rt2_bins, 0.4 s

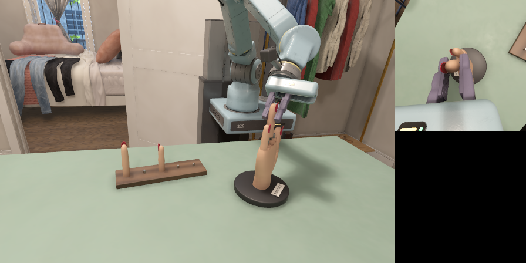R 613 -176 1008, 48 -51 -71, -73 -69 0, 15. Camera 1066 -439 1178, -89 21 -40, 21 98 4

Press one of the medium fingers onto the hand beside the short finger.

0 129 127 126 128 128 127 255
